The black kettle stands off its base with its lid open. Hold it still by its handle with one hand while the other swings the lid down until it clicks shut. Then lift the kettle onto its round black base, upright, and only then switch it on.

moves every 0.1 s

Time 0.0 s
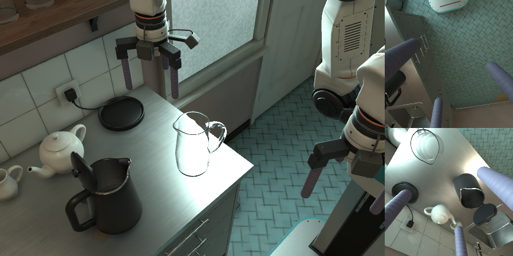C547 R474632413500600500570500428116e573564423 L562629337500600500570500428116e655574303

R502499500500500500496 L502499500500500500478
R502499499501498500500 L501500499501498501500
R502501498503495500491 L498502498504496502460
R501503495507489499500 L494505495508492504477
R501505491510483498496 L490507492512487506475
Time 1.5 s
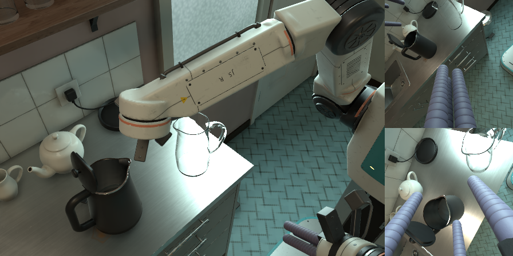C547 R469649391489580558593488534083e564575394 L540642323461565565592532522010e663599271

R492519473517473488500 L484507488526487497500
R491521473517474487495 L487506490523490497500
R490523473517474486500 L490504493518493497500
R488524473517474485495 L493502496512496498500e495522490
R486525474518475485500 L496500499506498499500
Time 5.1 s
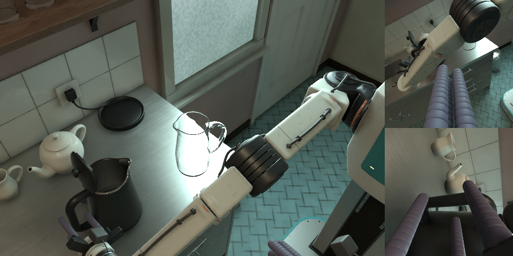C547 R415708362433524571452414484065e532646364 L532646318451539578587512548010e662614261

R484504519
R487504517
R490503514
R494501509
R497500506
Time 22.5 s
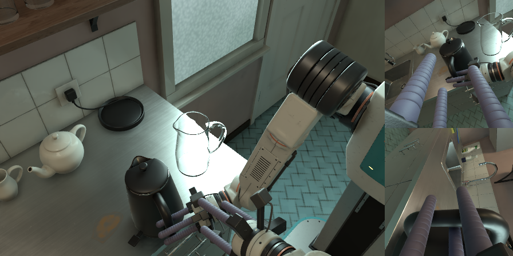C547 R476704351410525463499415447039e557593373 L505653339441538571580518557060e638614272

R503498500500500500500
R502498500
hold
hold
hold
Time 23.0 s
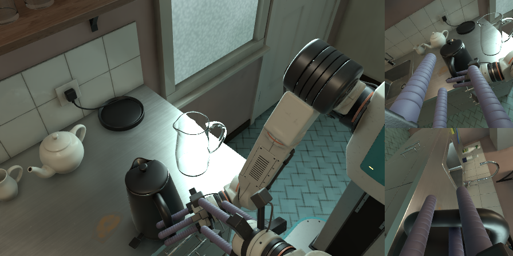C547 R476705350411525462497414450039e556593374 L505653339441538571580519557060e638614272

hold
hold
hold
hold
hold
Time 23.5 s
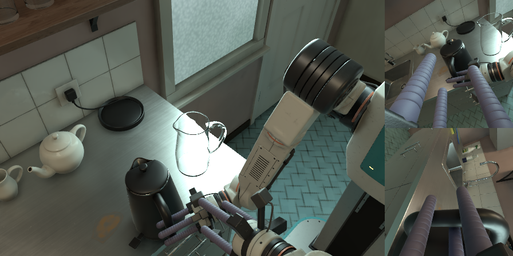C547 R476705350411525462497413450039e556593374 L505653339441538571580519557060e638613272

hold
hold
hold
hold
hold
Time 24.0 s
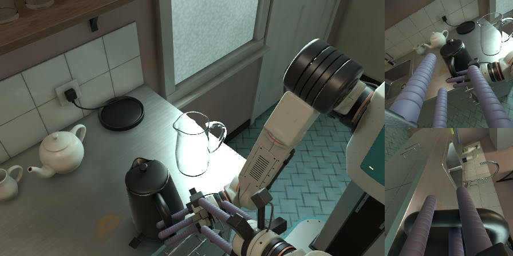C547 R476705350411525462497413450039e556593374 L505653339441538571580519557060e638614272

hold
hold
hold
hold
hold
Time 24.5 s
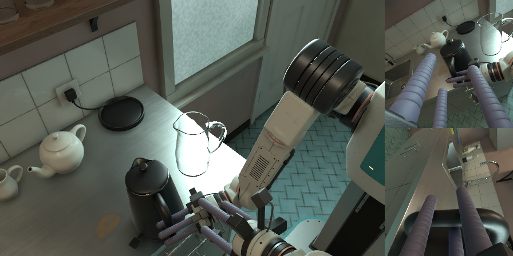C547 R476705350411525462497413450039e556593374 L505653339441538571580519557060e638614272

hold
hold
hold
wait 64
R502493501505500504500
R501489502507500506500
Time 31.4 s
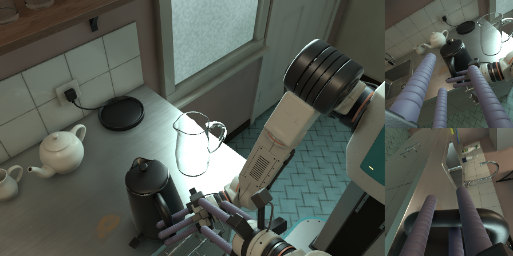C547 R476704350411524462498413450039e556593373 L505653339441538571580519557060e638614272

R497483504508500508500e506498497
R491477507508500509500e500494506
R483473513508500508500e499491511
R477470519507500507500e500489514
R473467525506499505500e499486520
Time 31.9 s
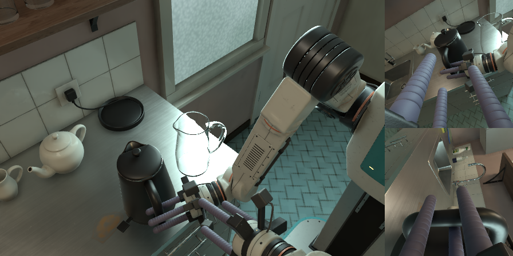C547 R469695354408518464506417445039e556588379 L505653339441538571580519557060e638613272

R472466530505498504500e500484523
R474466535505498503500e504485520
R478466537505498503500
R483465539505498503500
R487466542505498503500
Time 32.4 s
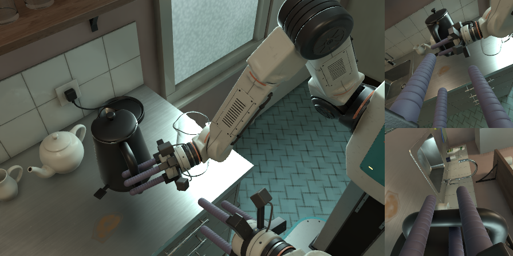C547 R453677374410517459509417445040e554578399 L504653339441538571580519557060e638614272

R490468544505497503500
R492470546505496504500e505489528
R495473547505496504500e505495508
R497476548505496504500e503500489
R499480548505495504500e495506482
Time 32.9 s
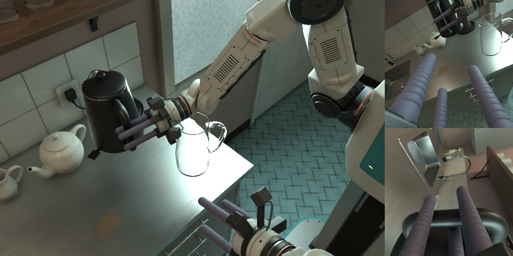C547 R448664400414516451514417447040e557572414 L505653340441538571580519557060e638614272

R502484549505494504500e485512482
R503490551505494504500e479512499
R504496552505494504500e477510522
R506503553504493504500e472514528
R507509551504492504500e470517532
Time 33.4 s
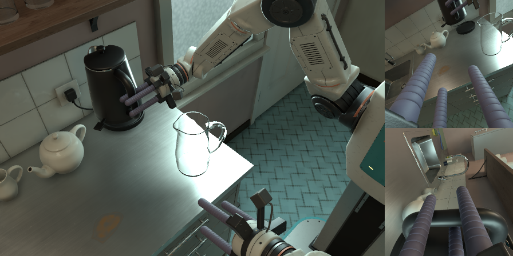C547 R449662428422517440522417449040e546577421 L505653339441538571580519557060e638614272

R508516547504492504500e467522533
R508520544504493505500e469525537
R508526540504493505500e470529537
R508530538504492504500e474531541
R507532534503493504500
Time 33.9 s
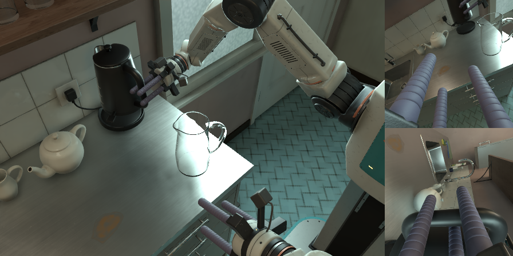C547 R453675450431517429529417452040e530591444 L505653339441538571580519557060e638614272

R506532530503494504500
R506528522504495504500
R505522514504497505500
R503513506
R503505501
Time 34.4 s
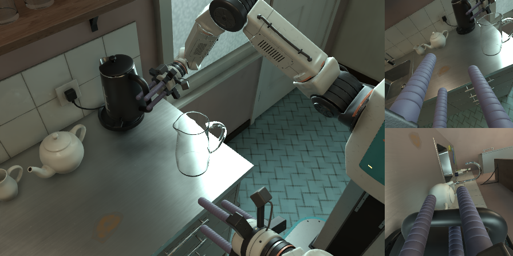C547 R454694463438516423534417456040e525604461 L504653340441538571580519557060e638614271

hold
R502496500
hold
hold
hold
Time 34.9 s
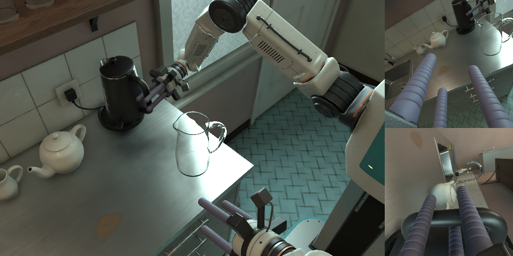C547 R454695463438516423533417455040e525605461 L505653339441538571580519557060e638614272

hold
hold
hold
hold
hold
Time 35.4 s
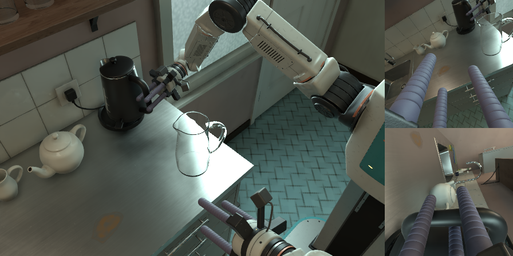C547 R454695463438516423534417455040e525605461 L505653339441538571580519557060e638614272

hold
hold
hold
hold
hold
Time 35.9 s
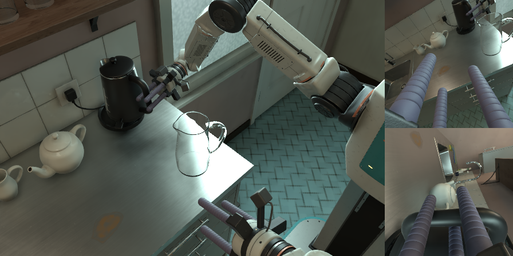C547 R454695463438516423534417455040e525605461 L504653339441538571580519557060e638614272

hold
hold
hold
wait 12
R502498500503499505500
R501501499502499505500
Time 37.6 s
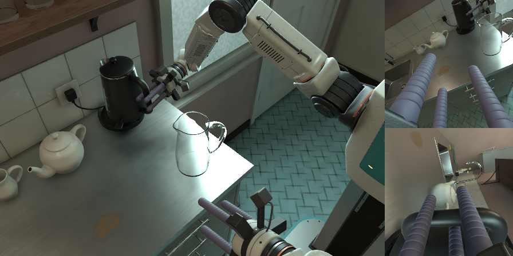C547 R454695463439516423534417456040e525605462 L505653339441538571580519557060e638614272

R499506499501499505500
R499509500501499505500
R499508501501500505500
R499505502502500505500
R499502503
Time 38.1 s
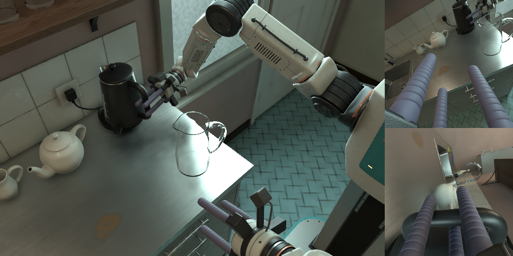C547 R453701463439512421535416460040e523612467 L504653340441538571580519557060e638614272

R498498505
R498497507
R497496508
R497495508
R497495507
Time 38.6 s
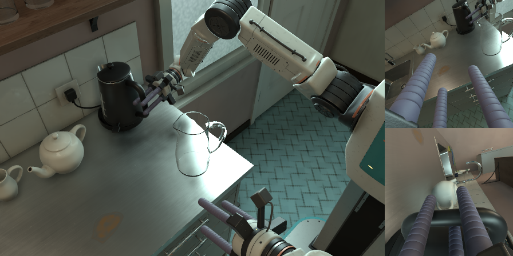C547 R450702466440512421535416460040e523614469 L505653339441538571580519557060e638614272

R498495507
R498495506
R498496505
R499496504
hold
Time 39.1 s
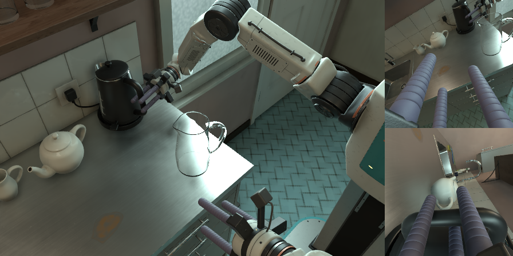C547 R448702469440512421535415460040e522616470 L505653339441538571580519557060e638614272

hold
hold
hold
hold
hold
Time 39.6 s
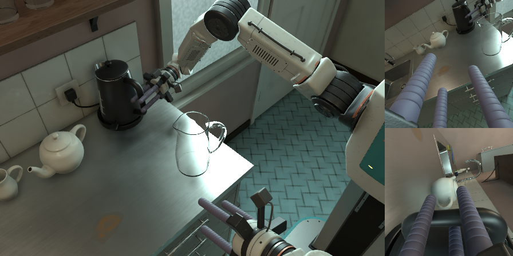C547 R448702469440512421535415460040e522616470 L505653339441538571580519557060e638614272

hold
hold
hold
hold
hold
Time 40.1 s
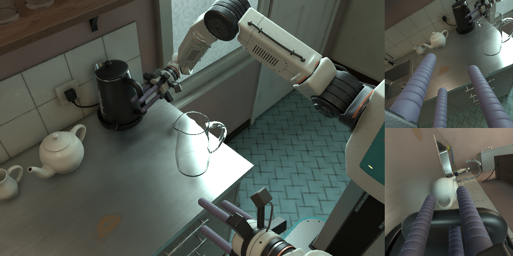C547 R448702469440512421535415460040e522616470 L505653339441538571580519557060e638614272

hold
hold
hold
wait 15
R501496501
R500498501504500506500
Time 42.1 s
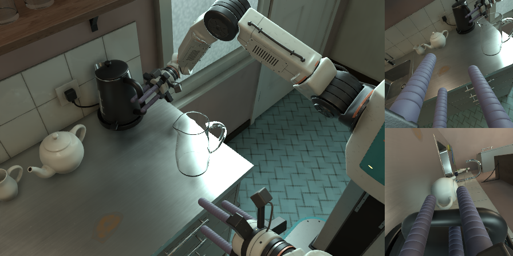C547 R448702469440512421535415460040e522616470 L505653339441538571580519557060e638614272

R499499501
R500500501505500506500
R501501501505500507500
R502501501
R502501501
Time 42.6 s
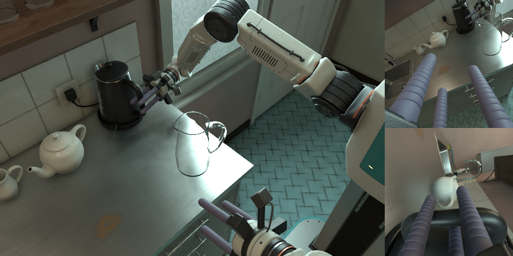C547 R447704469439512421537417459040e522618471 L505653339441538571580519557060e638614272

R502501501
R502500501504500505526
R501499501504500504500
L502499500
hold
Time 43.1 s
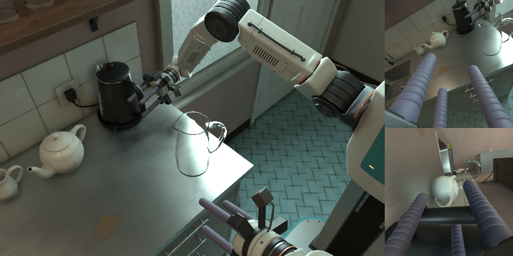C547 R447705470439512422541420456066e522619472 L505653339441538571580519557060e638614272

hold
hold
R506500503
R510499507
R515497513
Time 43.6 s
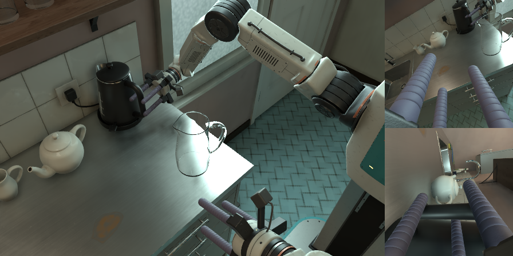C547 R449705471439512422541420456066e522619472 L505653339441538571580519557060e638614272

R520495518
R522489519501502501500
R522483518503504502491e500489491
R517473510505507503500e499479477
R510467501508510504476e503468469
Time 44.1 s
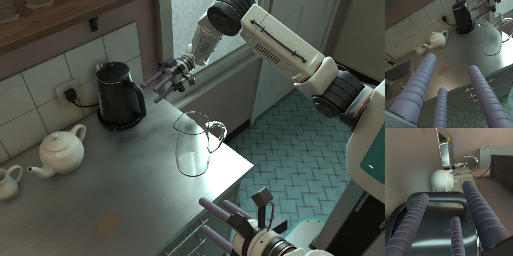C547 R459696480432515429539425447052e524612469 L505653339441538571580519557060e638614272

R502465493511513505500e506463462
R498467488512514504500
R493473485513514503486e503471444
R487480484515515501500e507474443
R483487484516516499486e509479439
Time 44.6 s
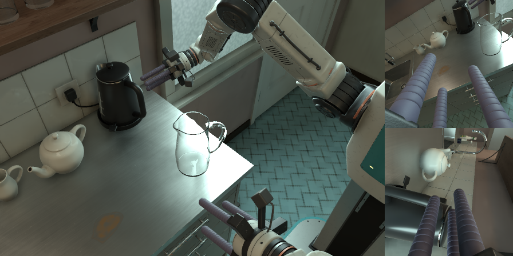C547 R454682473414526456524444421023e528593441 L505653339441538571580519557060e638614272

R480496484516516497500e503494430
R477504484516515495495
R474512485516514493500
R472519487515514491500
R472525490514513489500
